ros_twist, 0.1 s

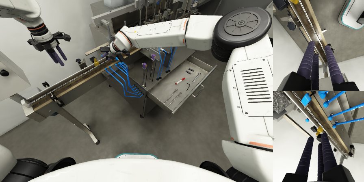R 709 207 1057, 39 59 -71, -39 -59 -71, 28. L 592 421 1110, 0 -1 -100, -83 -55 0, 36. Camera 129 4 1514, 57 1 -82, 2 -100 0

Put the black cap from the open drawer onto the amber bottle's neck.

right_twist: {linear: {x: 0.075, y: 0.165, z: -0.035}, angular: {x: 0.06, y: -0.03, z: -0.02}}
right_gripper: {position: 0.013}
left_twist: {linear: {x: 0.006, y: -0.001, z: 0.002}, angular: {x: 0.00, y: 0.00, z: 0.52}}
left_gripper: {position: 0.036}
